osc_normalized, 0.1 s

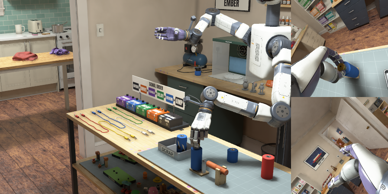R 599 -117 568, 49 87 7, 85 -50 14, 96, tips 15 -12 123, 21 106 124, 4 106 125, -13 107 122, -28 104 102. L 537 448 142, 0 0 -100, -53 -85 0, 20, tips 16 -30 124, 24 -65 125, 6 -65 125, -10 -43 56, -22 -42 50. Base. Camera 884 2024 827, -7 -96 -28, -100 8 -1

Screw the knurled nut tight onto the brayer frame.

[0.000, 0.000, 0.000, 0.000, 0.000, 0.000, -1.00, 0.000, 0.000, 0.000, 0.000, 0.000, 0.000, 0.000, 0.000, 0.000, 0.000, 0.000, 0.000, 0.000, 0.000, 0.000, -0.002, 0.001, 0.000, 0.005, -0.002, -0.333, 0.89, 0.000, 0.000, 0.000, 0.000, 0.000, 0.000, 0.000, 0.000, 0.000, 0.000, 0.000, 0.000, 0.000, 0.000, 0.000, 0.000, 0.000, 0.000]
